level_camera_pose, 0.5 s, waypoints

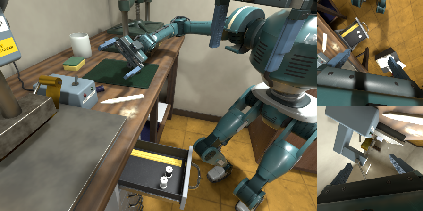R -134 233 551, -45 3 -89, 69 64 -33, 110. L 147 100 305, 0 100 0, 52 0 -86, 110. Camera 672, 2 59 81, 100 -4 0
R466558388455503411569564467110 L537525326500600500552500414110

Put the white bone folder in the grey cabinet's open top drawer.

R474572371459541418591508459110
